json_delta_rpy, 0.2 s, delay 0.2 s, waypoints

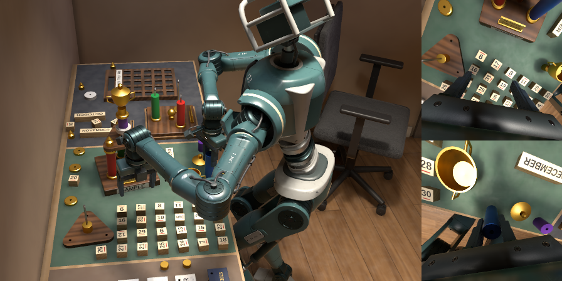R 218 116 72, 1 0 -100, 88 -47 1, 31. L 333 407 135, 11 -9 -99, -65 -76 0, 86. Base. Camera -309 1398 1202, 30 -74 -60, -91 -41 4

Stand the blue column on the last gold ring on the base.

{"right": {"position": {"x": 0.0, "y": 0.0, "z": 15.0}, "rotation": {"roll": 0.0, "pitch": 0.1, "yaw": -0.4}, "grip": 0.00}, "left": {"position": {"x": 0.4, "y": -1.1, "z": -0.1}, "rotation": {"roll": 0.2, "pitch": 0.0, "yaw": 0.2}}, "base": {"forward": 0.1, "left": 0.4, "turn_left": 0.0}}
